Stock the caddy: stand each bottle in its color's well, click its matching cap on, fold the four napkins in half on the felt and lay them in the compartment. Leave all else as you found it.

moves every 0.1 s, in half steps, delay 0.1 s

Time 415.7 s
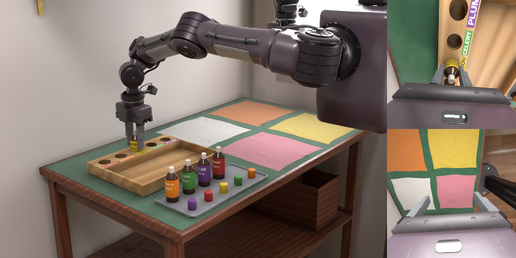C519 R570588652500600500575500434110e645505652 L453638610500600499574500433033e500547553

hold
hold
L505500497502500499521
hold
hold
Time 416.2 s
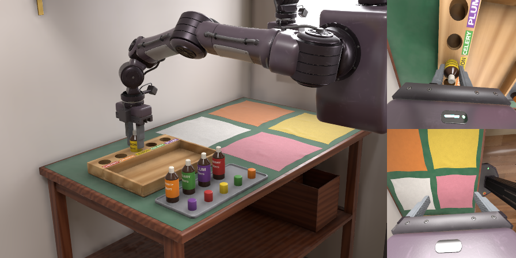C519 R570588652500600500575500434110e645505652 L453638610500600500575500433033e499547553

hold
L502498496
hold
hold
hold
L502480496
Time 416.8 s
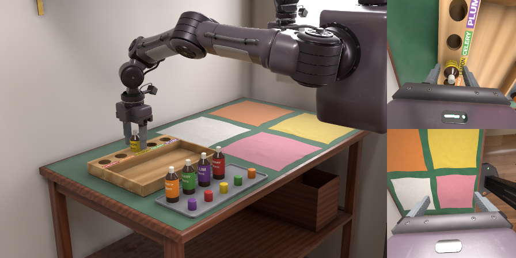C519 R570588652500600500575500434110e645505652 L453638610500600500574500433054e499547553

L502456496
L502436496500498500500
L507430493
L524434482
L544448469
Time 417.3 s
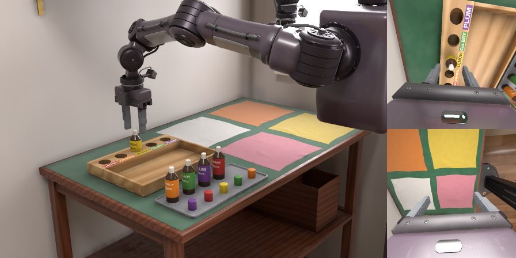C519 R570588652500600500575500434110e645505652 L455622609500600500575500434054e498537548

L563470457
L577490453500500500500e478474424
L580500451e483482433
L581500453
L581500453
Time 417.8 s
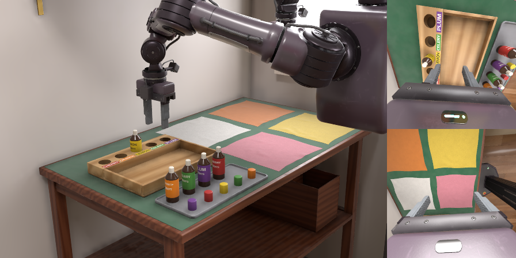C519 R570588651500600500575500434110e645505652 L475619597499600500575501434054e493530527

L581500453e493496452
L580500451e501484461
L580500451e504482465
L581500453e502492466
L580502451e500500469
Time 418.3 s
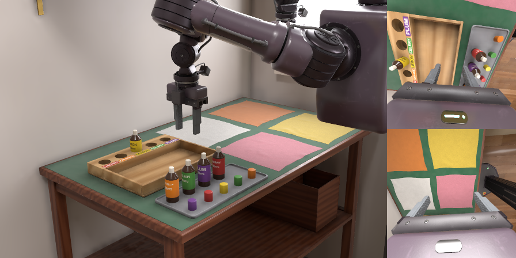C519 R570588652500600500575500434110e645505652 L497619584499600500575501434054e492527513

L579504452
L574510455
L553540468
L530568483
L512572492
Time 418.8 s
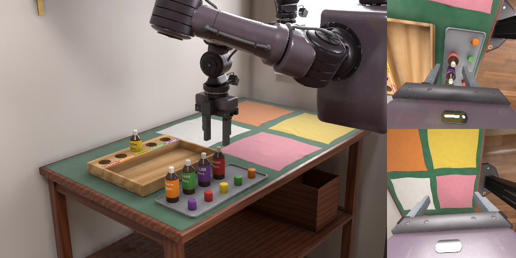C519 R570587651500600500575500434110e645505652 L514628574500600500575500434054e490531510

L503562498
L502544499
L503528498
L502514496
L501504497
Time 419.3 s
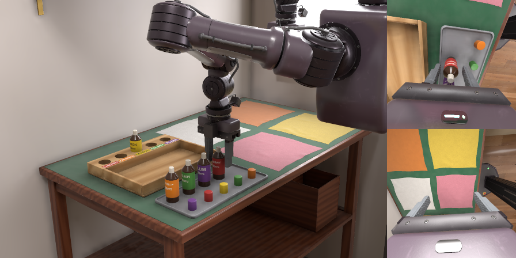C519 R570588652500600500575500434110e645505652 L514639574500600500575500434054e489537513

hold
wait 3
L501498502
L499498503
hold
hold
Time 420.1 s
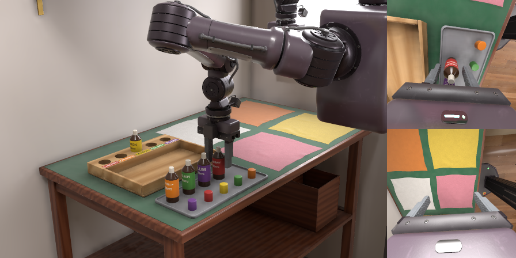C519 R570588652500600500575500434110e645505652 L514639575500600500575500434054e489537513

hold
L502498499500500500460
L502498499500500500460
L502500499500500500460
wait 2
L501498497500500500460
L501498497500500500490
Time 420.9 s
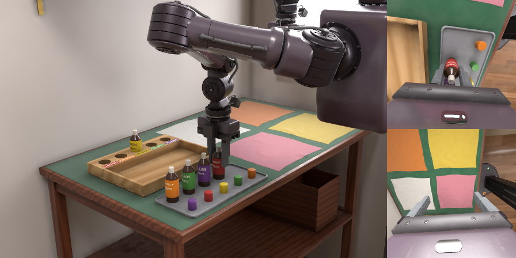C519 R570588652500600500575500434110e645505652 L514639575500600500575500434033e489537513

L502498499501500502490
L502498499501500502490
L502498499500500500500
hold
hold
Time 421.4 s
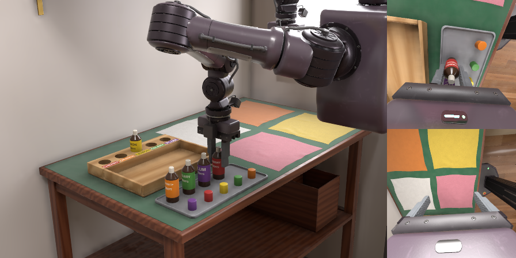C519 R570588652500600500575500434110e645505652 L514639575500600500575500434033e489537513

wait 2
L502480499
L502458499
L498442501
L490436506
L466450521
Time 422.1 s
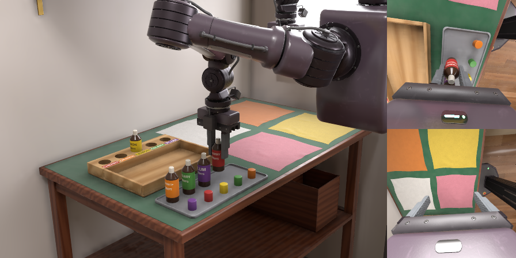C519 R570588652500600500575500434110e645505652 L513630575500600500575500434033e490533510

L443472537e505484518
L429488541e504490528
L424496537e502498529
L422498523e500502519
L418496509e500502512
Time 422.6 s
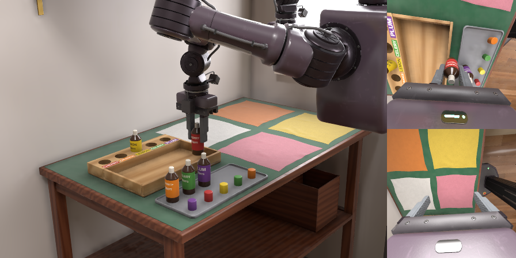C519 R570588652500600500575500434110e645505652 L495624585500600499575500434033e491530515

L416498494
L418498486
L417500482
L415500483
L417498482
